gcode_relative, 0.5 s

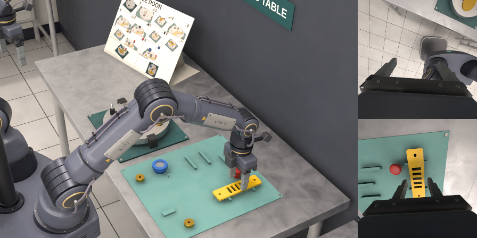R 527 -418 48, 0 0 -100, -25 -97 0, 54. L 219 311 309, 0 0 -100, 0 -100 0, 110. Base. Camera -436 -1137 1172, 56 57 -60, 72 -70 1

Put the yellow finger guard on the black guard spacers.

T1 G91 G1 X0.6 Y0.1 Z-25.3 A0.4 B-0.2 C0.0 S34.5
